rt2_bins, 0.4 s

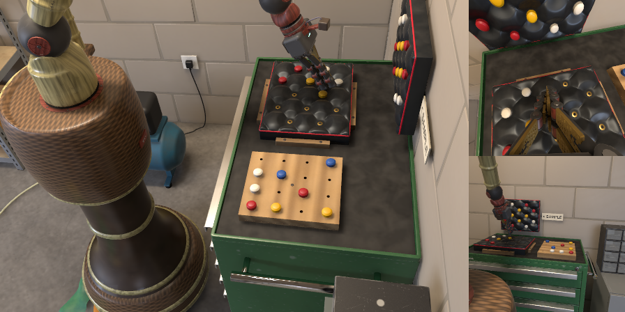R 745 111 58, 49 -9 -87, -18 -98 0, 0. Camera 770 -910 899, -20 64 -74, 98 18 -11

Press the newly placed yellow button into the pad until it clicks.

0 128 127 125 128 128 128 254
